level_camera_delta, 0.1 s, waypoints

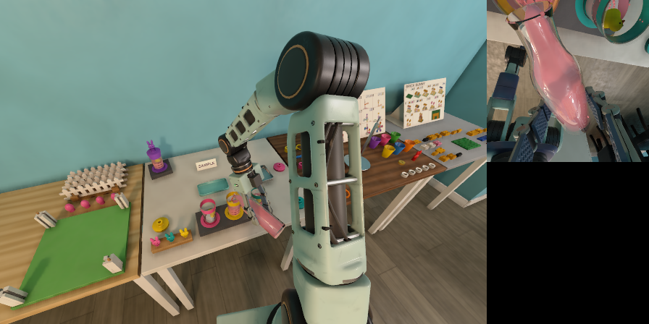R 62 587 387, 34 89 -31, 68 0 74, 58. Base. Camera 740, 0 66 75, 100 0 0

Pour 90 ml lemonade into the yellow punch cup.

R497523503522500525487 B500500500
